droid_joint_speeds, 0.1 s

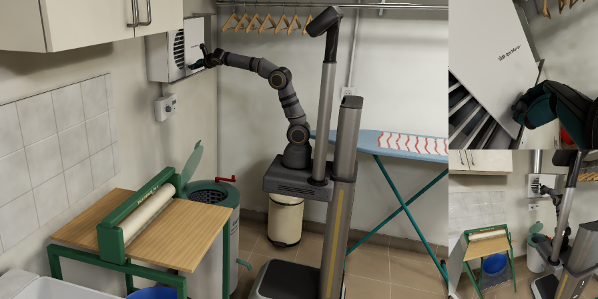R joints -6 15 -13 68 -40 41 128, 646 -119 1328, 92 9 -39, 4 -99 -12, 9, tips 13 29 103, 18 51 105, 4 50 105. Torso joints 565. Camera -196 1738 1683, 31 -88 -37, -94 -34 1

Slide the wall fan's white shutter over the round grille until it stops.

[-0.44, 0.07, 0.06, -0.11, -0.35, 0.40, 0.41, 1.00, 0.000, 0.000, 0.000, 0.000, 0.000, 0.000, 0.000, 0.000, 0.000, 0.000]
